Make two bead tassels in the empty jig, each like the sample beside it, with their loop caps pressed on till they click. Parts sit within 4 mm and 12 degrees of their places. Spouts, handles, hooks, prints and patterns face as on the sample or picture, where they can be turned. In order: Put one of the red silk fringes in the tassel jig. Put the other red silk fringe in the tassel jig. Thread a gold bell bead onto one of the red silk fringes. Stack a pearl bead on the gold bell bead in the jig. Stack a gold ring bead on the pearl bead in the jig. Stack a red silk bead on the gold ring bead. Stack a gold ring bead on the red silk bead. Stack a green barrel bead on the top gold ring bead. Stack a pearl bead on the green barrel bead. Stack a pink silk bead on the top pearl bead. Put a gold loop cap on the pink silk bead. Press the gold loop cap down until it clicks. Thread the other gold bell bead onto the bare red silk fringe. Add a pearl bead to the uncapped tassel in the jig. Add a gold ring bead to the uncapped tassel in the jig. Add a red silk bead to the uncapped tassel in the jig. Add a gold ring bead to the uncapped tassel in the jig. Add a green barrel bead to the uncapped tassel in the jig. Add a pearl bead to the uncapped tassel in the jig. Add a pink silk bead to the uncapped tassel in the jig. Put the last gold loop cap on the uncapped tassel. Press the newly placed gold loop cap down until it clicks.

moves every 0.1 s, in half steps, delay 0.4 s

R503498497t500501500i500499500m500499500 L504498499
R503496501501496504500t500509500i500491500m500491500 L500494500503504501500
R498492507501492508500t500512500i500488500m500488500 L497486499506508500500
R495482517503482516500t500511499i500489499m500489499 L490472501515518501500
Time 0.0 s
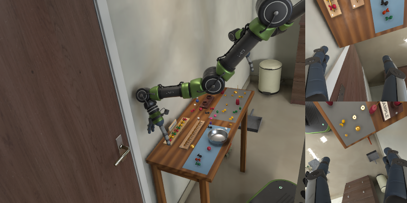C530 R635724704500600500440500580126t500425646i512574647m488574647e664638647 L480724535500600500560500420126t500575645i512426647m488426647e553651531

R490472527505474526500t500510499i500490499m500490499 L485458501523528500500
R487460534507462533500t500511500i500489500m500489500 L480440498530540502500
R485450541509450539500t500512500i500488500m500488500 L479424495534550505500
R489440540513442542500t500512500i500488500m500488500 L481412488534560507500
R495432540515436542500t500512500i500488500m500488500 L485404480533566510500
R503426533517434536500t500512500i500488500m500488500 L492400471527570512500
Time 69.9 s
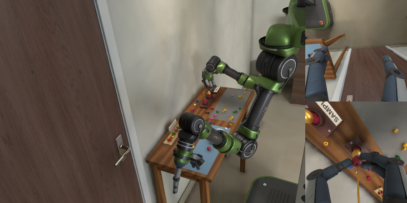C530 R569749684500600499545499411017t500482630i512516631m488516631e645720623 L507712449500600500436500423126t500575645i512426647m488426647e574715491

Rt500497500
hold
hold
hold
R503488501501500502500
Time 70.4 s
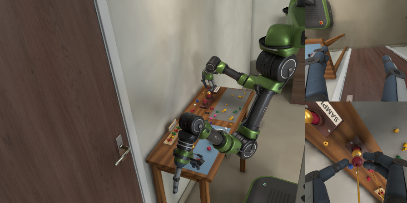C530 R569749684500600499545499411031t500476629i512523631m488523631e645720623 L507712449500600500436500423126t500575645i512426647m488426647e574715491

R502474499
R502450499
R502430499
R503406501
R503392501t500504500i500496500m500495500
R502398506500502500500t500505500i500495500
R501414510500506500500t500505500i500495500m500494500
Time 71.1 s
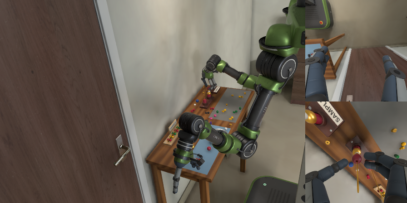C530 R569745684500600500545500411034t500474630i512524631m488525631e645719623 L507712449500600500436500423126t500575645i512426647m488426647e574715491

R497444529500514500500t500501500i500499500m500499500
R495470546500522500500t500503499i500498499m500497499
R489494565500532500500t500502500i500498500
R486510575500540500500t500502499i500498499
R483524574500546500500t500502499i500498499m500498499
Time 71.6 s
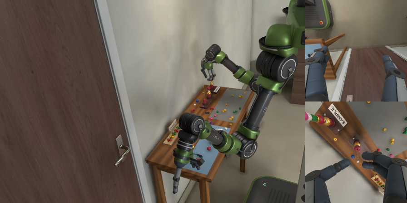C530 R568727685499600500544500410024t500479629i512520631m488520631e639716627 L507712449500600500436500423126t500575645i512426647m488426647e574715491

R484536569502550499500t500501500i500499500m500499500
R484552558502550499500t500502500i500499500m500499500
R488570551502550499500t500500501i500500501m500500501
R491592548500550500500
R495612546501548502500
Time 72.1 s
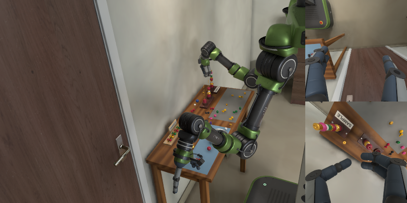C530 R565727697500600499522499402019t500482628i512518630m488517630e632711634 L507712449500600500436500423126t500575645i512426647m488426647e574715491

R498622543501540502500
R502622537503532501500
R503604527502522499500
R503582516
R503552508501506502500
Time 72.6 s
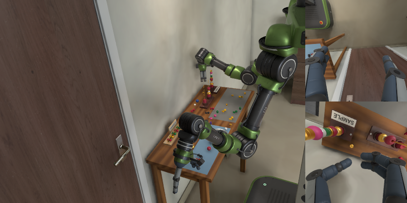C530 R563740706500600499492499400018t500482629i512518631m488517631e628707638 L507712449500600500436500423126t500575645i512426647m488426647e574715491

hold
hold
hold
R502500499500500500500
hold
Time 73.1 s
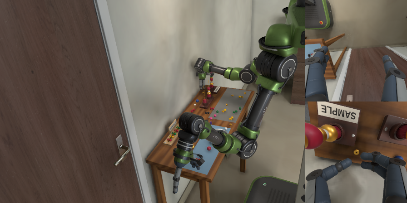C530 R563760711500600500477500403018t500482629i512518631m488517631e627705640 L507712449500600500436500423126t500575645i512426647m488426647e574715491

hold
R502512499
R502526499
R502540499
R503546501
R503540501
R504532501
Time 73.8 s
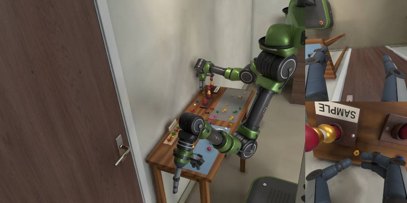C530 R563761711500600500476500403018t500482629i512518631m488517631e627706640 L507712449500600500436500423126t500575645i512426647m488426647e574715491

R504522499
R504516499
R502510499
hold
hold
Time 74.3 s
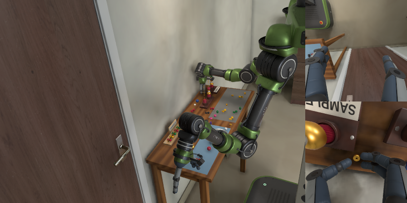C530 R563769711500600500477500403018t500482629i512518631m488517631e627705641 L507712449500600500436500423126t500575645i512426647m488426647e574715491

Rt500504501i500496500m500495500
Ri500495500
Rt500505500i500495500m500495500
Rt500505500i500495500m500495500
R504502499t500505500i500495500m500495500
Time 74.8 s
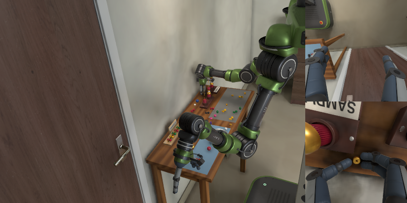C530 R563771711500600500476500403018t500482629i512518631m488517631e627705641 L507712449500600500436500423126t500575645i512426647m488426647e574715491

Rt500501499i500499499m500499499
Rt500502498i500498498m500498498
hold
hold
hold
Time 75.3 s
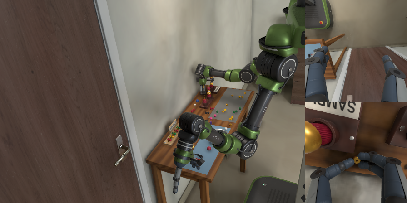C530 R563771711500600500476500403007t500487630i512512632m488511632e626705641 L507712449500600500436500423126t500575645i512426647m488426647e574715491

R503488501
R504472499
R503444497500498500500
R505418490500494500500
R507392478500488500500
R510372469500482500500
R512362462498476501500
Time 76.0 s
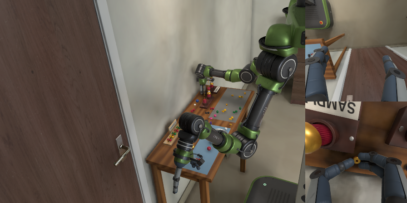C530 R563770711500600500477500403008t500487629i512512631m488511631e627705641 L507712449500600500436500423126t500575645i512426647m488426647e574715491

R516360454497474499500
R517364441497470499500
R519374426499470498500
R521394408499470498500
R519414398500472500500
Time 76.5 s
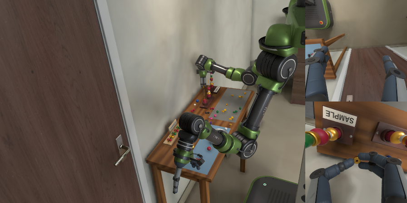C530 R564750707499600500484500401008t500487629i512512631m488511631e629708638 L507712449500600500436500423126t500575645i512426647m488426647e574715491

R518442407500476500500
R513466423498482501500
R508486451
hold
R503498490
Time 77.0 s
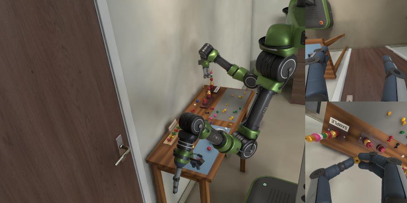C530 R567727693500600500504500400008t500487629i512512631m488511631e631711632 L507712449500600500436500423126t500575645i512426647m488426647e574715491

R503500497
hold
hold
R505510502
R506522504
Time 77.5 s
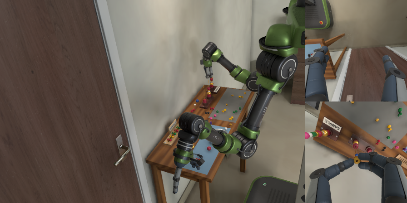C530 R568723683500600500511500401008t500487629i512512631m488511631e633714628 L507712449500600500436500423126t500575645i512426647m488426647e574715491

R506528506
R506528504
R503522503
R503516501
R503514501
R503516501
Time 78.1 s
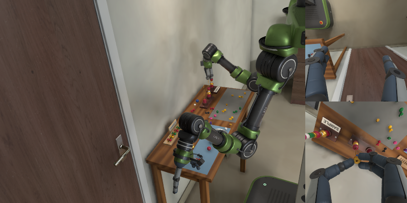C530 R569726683500600499511499401008t500487629i512512631m488511631e634714628 L507712449500600500436500423126t500575645i512426647m488426647e574715491

R503528501
R503542501
R504560501
R503570501
R504566501
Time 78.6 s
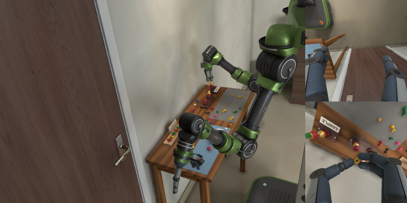C530 R569730683500600499511500401008t500487629i512512631m488511631e636715627 L507712449500600500436500423126t500575645i512426647m488426647e574715491

R502554499t500501500
R502532499i500499500m500499500
Rt500499500i500501500m500501500
Rt500498500i500502500m500502500
Rt500496500i500504500m500504500
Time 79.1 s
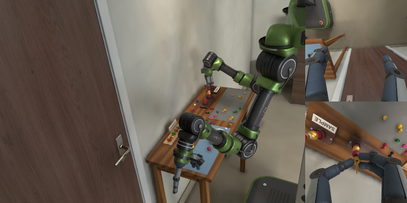C530 R569741684500600499511499401008t500487629i512512631m488511631e639717625 L507712449500600500436500423126t500575645i512426647m488426647e574715491

Rt500495500i500505500m500505500
Rt500494500i500506500m500507500
hold
Rt500497500
hold
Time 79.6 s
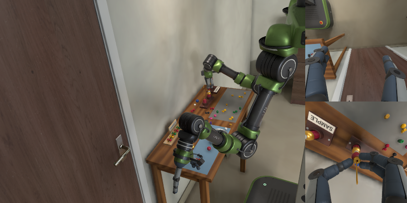C530 R569744683500600499511500401013t500484629i512515631m488514631e640718624 L507712449500600500436500423126t500575645i512426647m488426647e574715491

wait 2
R503488501
R503474501
R503450501
R503428501
R503412501
R504408499i500499500m500499500
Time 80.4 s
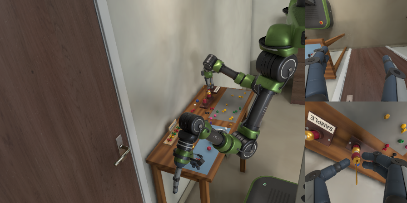C530 R569744683500600499511499401025t500479629i512520631m488520631e640718624 L507712449500600500436500423126t500575645i512426647m488426647e574715491

R504422488500496500500t500502499i500498499m500498499
R507444472500490500500t500503500i500498500
R512476443500482500500t500502499i500498499m500498499
R516504418500474500500t500501500i500499500m500499500
R521534397500466500500t500501500i500498500m500498500
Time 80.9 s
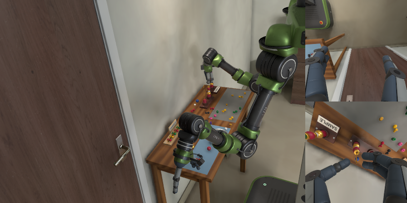C530 R569732683500600500511500401025t500479629i512520631m488520631e636716627 L507712449500600500436500423126t500575645i512426647m488426647e574715491

R524556388500462500500t500499500i500500501m500501500
R524576386500460500500t500500501m500500501
R522590388500460500500
R518600394500462500500
R513604398498462501500
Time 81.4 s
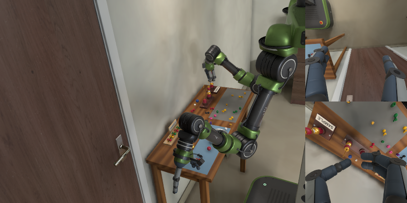C530 R570727673500600500523500403020t500481629i512518630m488518630e639718622 L507712449500600500436500423126t500575645i512426647m488426647e574715491

R505604405498464501500
R500600415498466501500
R498588435498474501500
R499572456500482500500
R502548476
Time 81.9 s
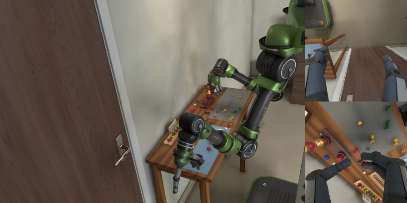C530 R574743652500600501547500412020t500481630i512518631m488518631e656724610 L507712449500600500436500423126t500575645i512426647m488426647e574715491

hold
hold
hold
hold
hold
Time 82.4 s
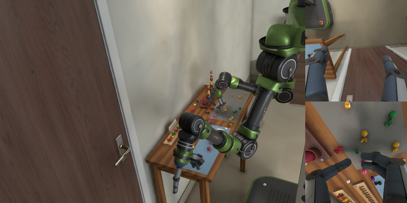C530 R574759640500600500561500421020t500481630i512518631m488518631e666725606 L507712449500600500436500423126t500575645i512426647m488426647e574715491

R501512502
R501528502
R501542502
R503548501
R503540501
R503532501
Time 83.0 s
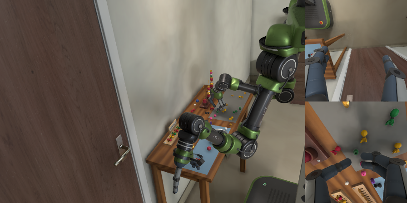C530 R574762639500600500562500421020t500481630i512518631m488518631e666725606 L507712449500600500436500423126t500575645i512426647m488426647e574715491

R502522499
R502518499
hold
hold
Ri500500499m500500499
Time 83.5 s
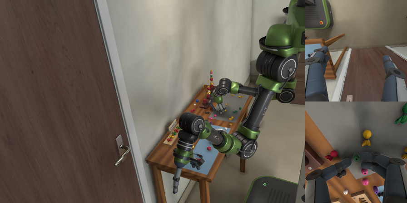C530 R574769639500600500562500421020t500481630i512518631m488518631e668726606 L507712449500600500436500423126t500575645i512426647m488426647e574715491

Rt500504500i500495499m500495499
Rt500505500
Ri500495500m500495500
Rt500504500i500495500m500495500
Rt500499500i500501500m500495500
Ri500501500m500495500
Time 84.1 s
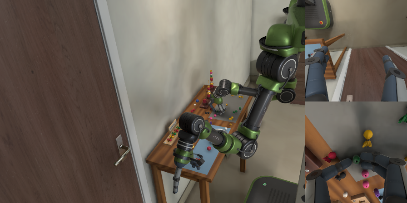C530 R574771639500600501562500421018t500482629i512517631m488517631e668726606 L507712449500600500436500423126t500575645i512426647m488426647e574715491

Rm500495500
Rt500499501m500495500
Rt500501500i500498499m500500499
Rt500502500m500501499
Ri500497499m500501499
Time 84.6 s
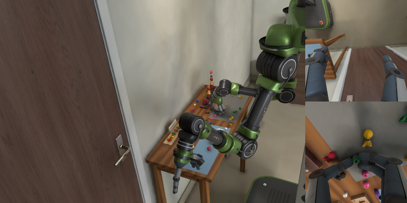C530 R574771639500600500562500421009t500486629i512514631m488509630e668726606 L507712449500600500436500423126t500575645i512426647m488426647e574715491

hold
hold
R503490501
R503476501497500499500
R503452509
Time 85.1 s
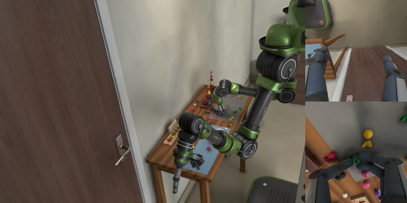C530 R574771639500600500562500421007t500486628i512513630m488507630e668726606 L507712449500600500436500423126t500575645i512426647m488426647e574715491

R505432521498502501500
R507414544500506500500
R508402565500510500500
R506396583500512500500
R503396592498514501500
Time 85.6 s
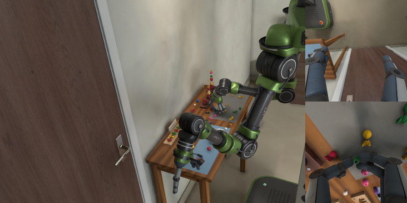C530 R574768639501600500562499421007t500486629i512513631m488507629e667726606 L507712449500600500436500423126t500575645i512426647m488426647e574715491

R498398598500514500500
R492398598500514500500
R484400601500514500500
R480402600500514500500
R477410599500512500500
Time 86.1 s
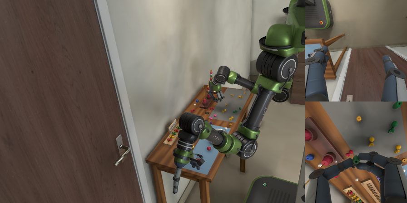C530 R574751651500600499557499418007t500486629i512513631m488507629e660725609 L507712449500600500436500423126t500575645i512426647m488426647e574715491

R478418595502512499500
R480436581502510499500
R485456565
R491476541
R497488522501502502500
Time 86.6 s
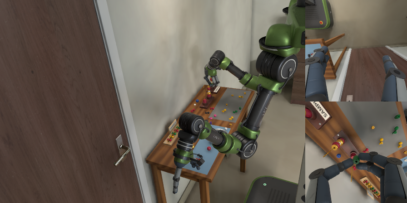C530 R571732670500600498549499413007t500486629i512513631m488507629e645720620 L507712449500600500436500423126t500575645i512426647m488426647e574715491

hold
hold
hold
hold
R505510502
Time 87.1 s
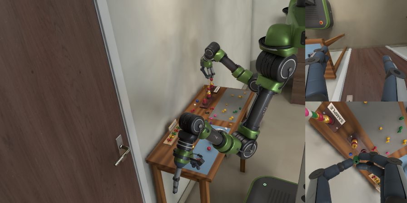C530 R567724682500600499546499411007t500486629i512513631m488507629e636715628 L507712449500600500436500423126t500575645i512426647m488426647e574715491

R506520506
R506526506
R506526506
R506520504
R503516503
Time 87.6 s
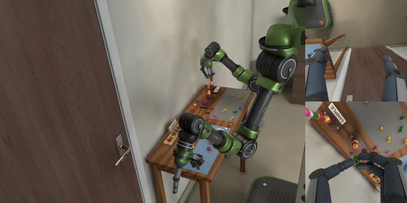C530 R567724682500600499545499411007t500486629i512513631m488507629e636715628 L507712449500600500436500423126t500575645i512426647m488426647e574715491

R503514501
R503516501
R504526501
R504536501
R503552501t500502499i500499500
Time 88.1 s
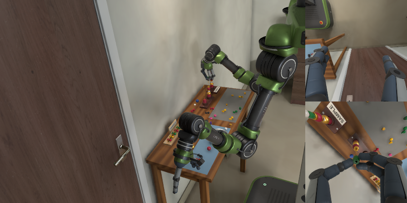C530 R568728683500600499545499411007t500486629i512513631m488507629e638716627 L507712449500600500436500423126t500575645i512426647m488426647e574715491

R502560499
R502558499
R502546499
R503528501t500501500i500499500
R503514501t500499500i500501500m500501500
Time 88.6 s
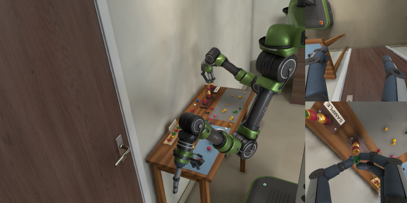C530 R568734683500600499545499411007t500486629i512513631m488507629e640717626 L507712449500600500436500423126t500575645i512426647m488426647e574715491

Rt500497500i500502500m500503500
Rt500496500i500503499m500504500
Rt500495500i500505499m500505500
Rt500494501i500506500m500511501
Ri500504500m500510501
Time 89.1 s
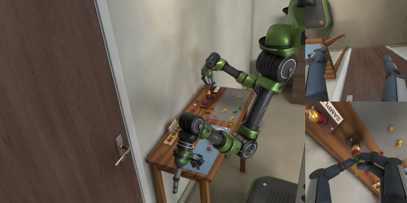C530 R568742683500600499545499411008t500486629i512514631m488507629e643719624 L507712449500600500436500423126t500575645i512426647m488426647e574715491

hold
hold
hold
Rm500501500
hold
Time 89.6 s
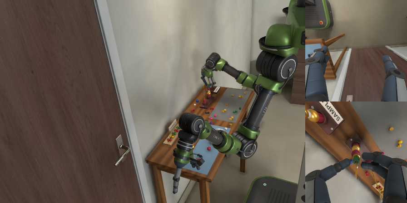C530 R568742683500600499545499411023t500479630i512520631m488518630e643719624 L507712449500600500436500423126t500575645i512426647m488426647e574715491

hold
R502488499
R502474499
R503450501
R503430501t500504500i500496500m500496500
R503416501t500502499i500499499m500499499
R500414500t500503498i500498499m500498499
R485430495500502500500t500501500i500499500m500499500
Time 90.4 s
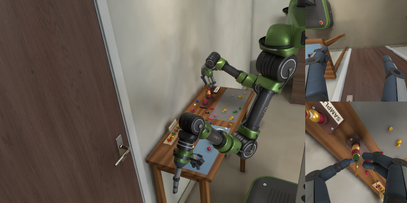C530 R568740683500600499545500411025t500479630i512521631m488521630e643719624 L507712449500600500436500423126t500575645i512426647m488426647e574715491

R464450487500504500500t500502500i500498500m500498500
R434474474499508498500t500502500m500499500
R408490462499512498500t500500501i500499500
R398510451499516498500t500502500i500499500m500499500
R402528445502516499500t500501500m500500501
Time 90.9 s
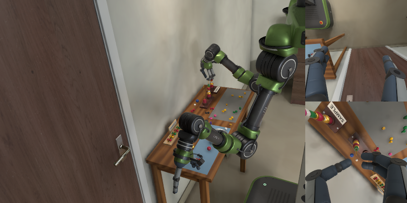C530 R567726683499600499545500411019t500482629i512518630m488518630e638716627 L507712449500600500436500423126t500575645i512426647m488426647e574715491

R423554449501516502500t500499500m500499500
R444576456501514502500t500499500m500499500
R463602473501512502500m500499500
R475622490
R482632504
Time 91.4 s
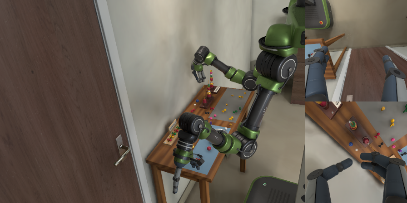C530 R550727675501600499537499407016t500484629i512517630m488517630e626710627 L507712449500600500436500423126t500575645i512426647m488426647e574715491

R487630511
R491610512
R497584510
R499550504
R501526502
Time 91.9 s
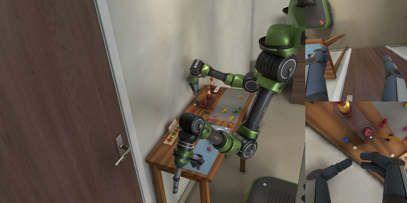C530 R542747671501600500531499405017t500483629i512516630m488516630e626711623 L507712449500600500436500423126t500575645i512426647m488426647e574715491

hold
hold
hold
hold
R503512501
